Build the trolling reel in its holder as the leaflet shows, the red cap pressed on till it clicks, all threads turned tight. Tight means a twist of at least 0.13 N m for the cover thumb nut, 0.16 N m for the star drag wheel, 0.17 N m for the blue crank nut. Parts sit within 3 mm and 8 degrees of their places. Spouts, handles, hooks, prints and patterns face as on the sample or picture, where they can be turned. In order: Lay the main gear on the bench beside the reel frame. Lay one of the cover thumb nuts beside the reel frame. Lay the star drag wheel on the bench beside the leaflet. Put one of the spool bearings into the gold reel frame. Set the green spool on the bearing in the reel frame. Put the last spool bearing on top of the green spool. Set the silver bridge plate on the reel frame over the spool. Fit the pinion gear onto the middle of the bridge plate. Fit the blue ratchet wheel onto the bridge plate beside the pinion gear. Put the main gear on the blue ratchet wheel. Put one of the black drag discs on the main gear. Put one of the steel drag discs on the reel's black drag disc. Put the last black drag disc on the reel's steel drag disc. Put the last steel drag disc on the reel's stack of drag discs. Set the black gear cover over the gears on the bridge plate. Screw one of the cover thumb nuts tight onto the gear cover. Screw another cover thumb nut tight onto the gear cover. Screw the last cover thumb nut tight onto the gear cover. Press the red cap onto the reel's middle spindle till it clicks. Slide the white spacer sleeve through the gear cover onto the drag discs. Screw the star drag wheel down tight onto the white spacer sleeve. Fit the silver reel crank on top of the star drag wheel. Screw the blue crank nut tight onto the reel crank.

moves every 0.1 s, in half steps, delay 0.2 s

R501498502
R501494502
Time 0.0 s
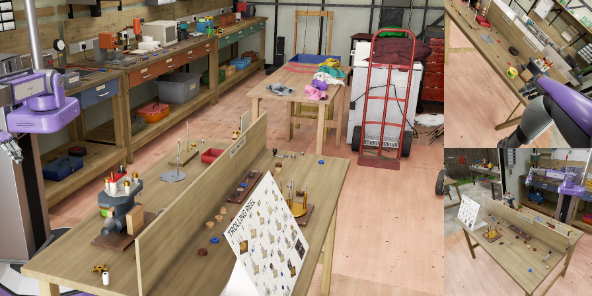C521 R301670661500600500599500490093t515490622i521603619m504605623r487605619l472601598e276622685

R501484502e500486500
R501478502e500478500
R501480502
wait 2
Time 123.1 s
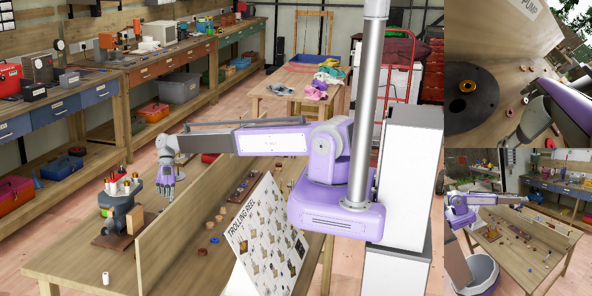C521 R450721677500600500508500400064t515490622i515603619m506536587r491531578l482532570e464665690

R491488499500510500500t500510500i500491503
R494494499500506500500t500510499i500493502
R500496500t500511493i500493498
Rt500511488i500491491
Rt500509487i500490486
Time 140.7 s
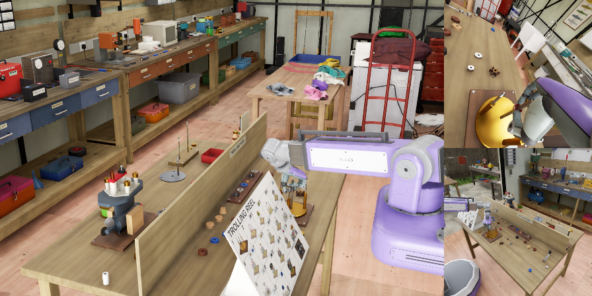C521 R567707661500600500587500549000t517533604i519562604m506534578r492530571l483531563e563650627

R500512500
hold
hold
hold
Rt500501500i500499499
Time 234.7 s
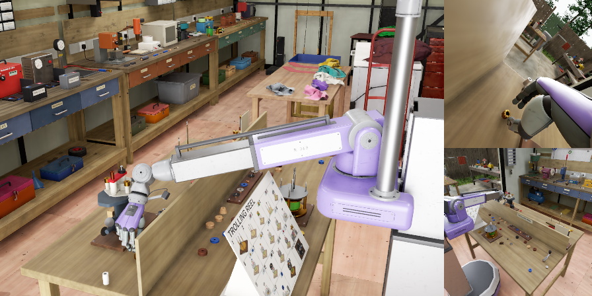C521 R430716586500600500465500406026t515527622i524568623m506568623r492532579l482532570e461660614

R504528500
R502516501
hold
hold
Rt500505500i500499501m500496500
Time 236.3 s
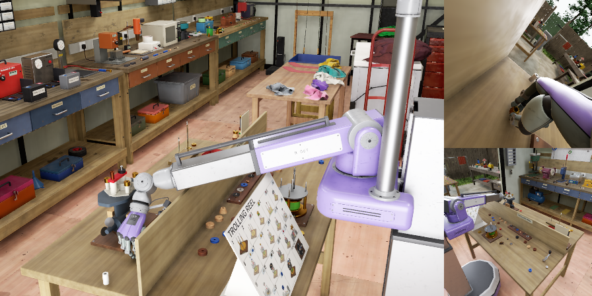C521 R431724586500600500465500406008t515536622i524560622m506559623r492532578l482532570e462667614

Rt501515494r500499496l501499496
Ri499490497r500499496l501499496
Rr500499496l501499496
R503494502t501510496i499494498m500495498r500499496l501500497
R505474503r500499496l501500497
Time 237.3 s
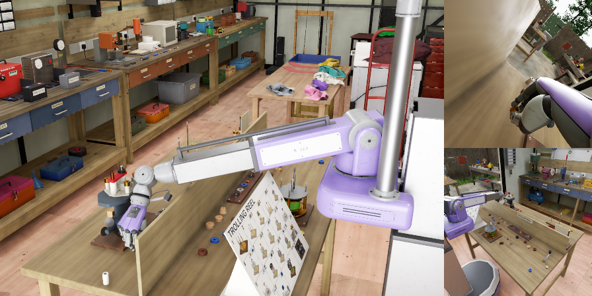C521 R432718587500600500465500406006t515538621i524560622m505558622r492529568l484530559e463660615

R544388520t501513495r500500497
R556394515t501515494i498490498m500492497
R578406510500498500500r500500497
R591418504m500492496
R591418501
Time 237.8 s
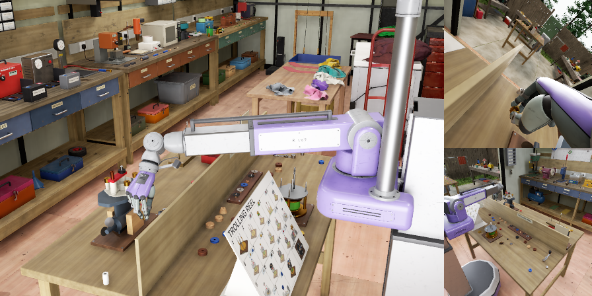C521 R440690592500600500465500406005t515538621i524559622m505558622r492529565l483531557e473636619

R577412500
R559422498
R545440495
R524468496
R510486499
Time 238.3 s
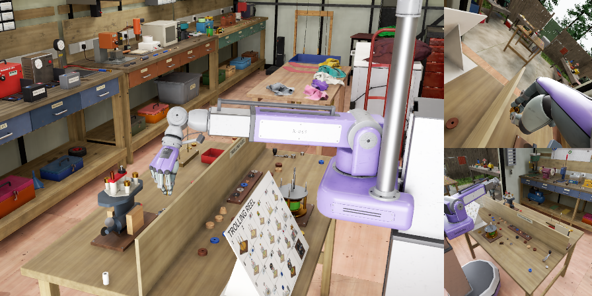C521 R460667592499600500465500406005t515538622i523558622m506558622r492529564l483531556e492619619

R502498501
hold
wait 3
B498497500
B494490500
B489482500
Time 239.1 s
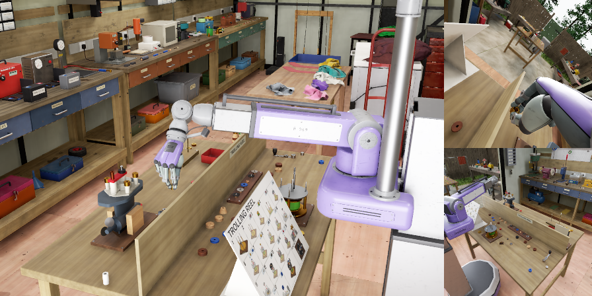C521 R463663591500600500466500406005t515538622i523558622m506558622r492529564l483531556e494616618

B485475500
B481469500
B477462499
B473456499
B470451499
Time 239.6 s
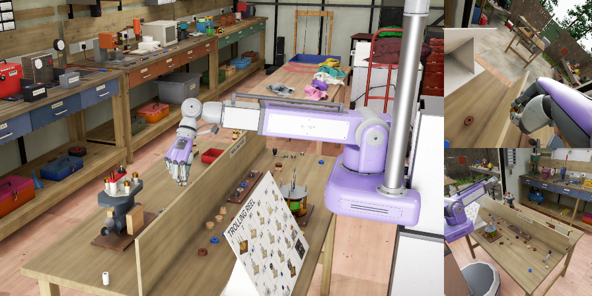C521 R471663597500600500466500406005t515538622i523558622m506558622r492529564l483531556e504616626

B467447500
B465443500
B463439500
B461437499
B461436499
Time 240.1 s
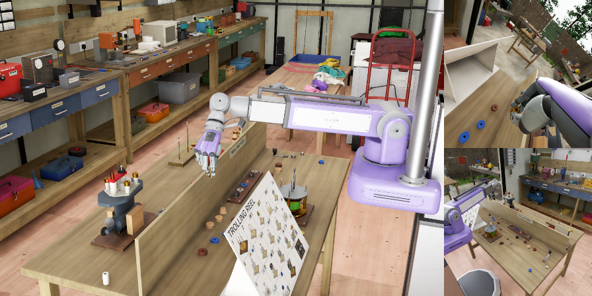C521 R496663617500600500465500406005t515538622i523558622m506558622r492529564l483531556e527616644

B461436499
B461436500
B462439500
B463440499
B465443499
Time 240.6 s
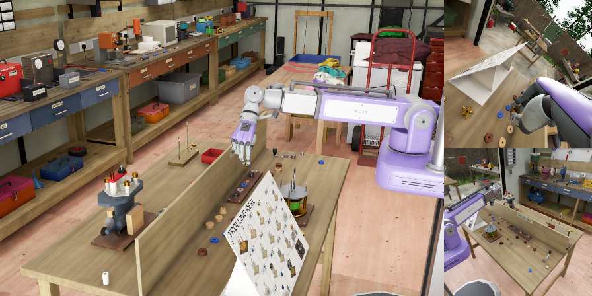C521 R526663641500600500465500406005t515538622i523558622m506558622r492529564l483531556e557616668

B468447499
Rt503516493m500493497 B471453500
B474457500
B477463500
B481469499
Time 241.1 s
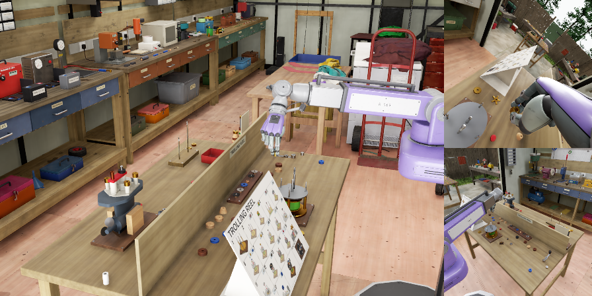C521 R552663662500600500465500406005t515538622i523558622m506558622r492529564l483531556e583616689

Rt502510496i499494498m500496498 B486477500
B490484500
B495491500
hold
hold
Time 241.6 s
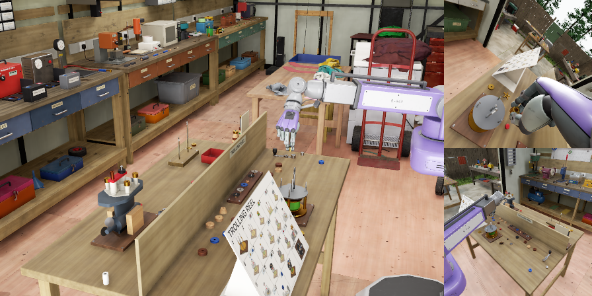C521 R566663673500600500465500406006t515537622i524558622m506558622r492529564l483531556e597616700

hold
hold
hold
R502510497500512500500
R500524488500524500500
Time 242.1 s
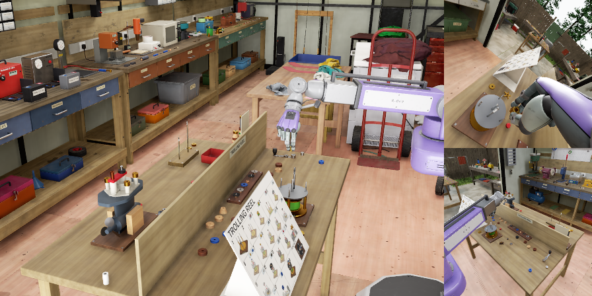C521 R566663673500600500465500406006t515537622i524558622m506558622r492529564l483531556e598616700

R500540472500532500500
R503548460500534500500t502513496i498493498
R511544453499534502500t502514495i498492498m500494498
R519536453499534502500t502516493i498491497
R516538465499534502500t502516493
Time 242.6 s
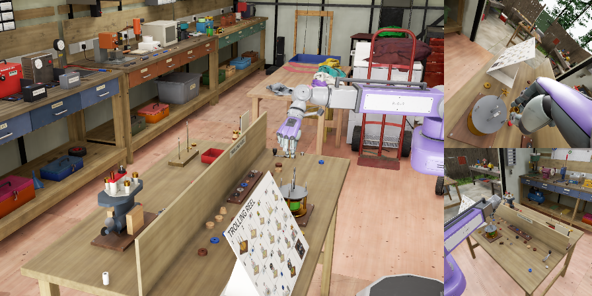C521 R566671668501600500448500415006t515537622i524558622m506558622r492529564l483531556e602622695

R508548482500534500500
R500548496500528500500t502515494i498490497m500493497
R498542503502520501500
R498524503501512503500
R501508503
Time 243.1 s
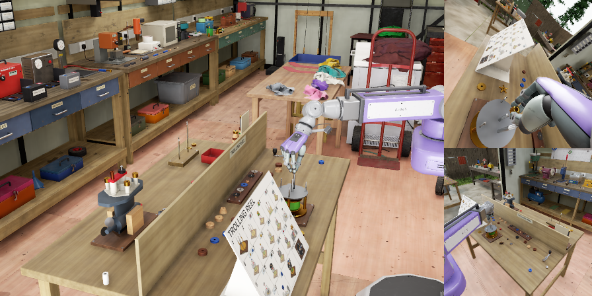C521 R568682661501600500426500433005t515538621i523559622m506558623r492529564l483531556e611631686

hold
hold
R501506503
R501514503
R501516503499500497500
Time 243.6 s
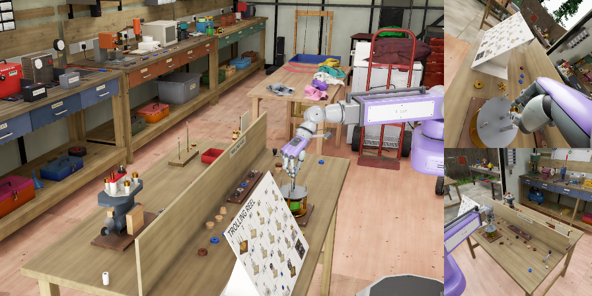C521 R568685661500600500423500437005t515538621i523559622m506558623r492529564l483531556e612634685

R502512501
R502506501
hold
hold
hold
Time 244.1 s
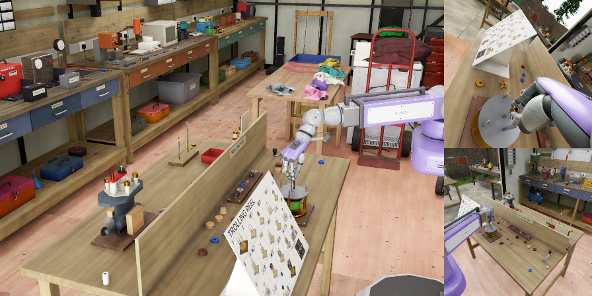C521 R568689661501600500423501437005t515538621i523559622m506558623r492529564l483531556e611636685

R502516501
R502536501
R502548501
R502546501
R501536503
R501524503
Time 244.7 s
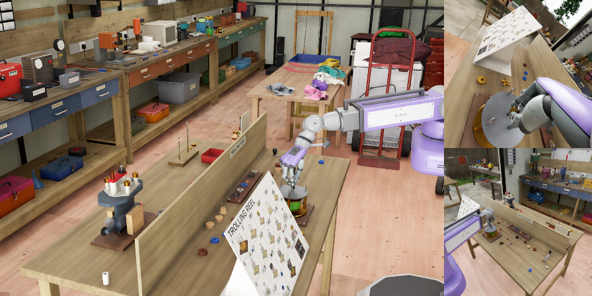C521 R568696661501600500423500437005t515538622i523559622m506558623r492529564l483531556e611641685

R502510501
R502504501t501509497i499493498m500496498
hold
hold
Rt501511496i498493498
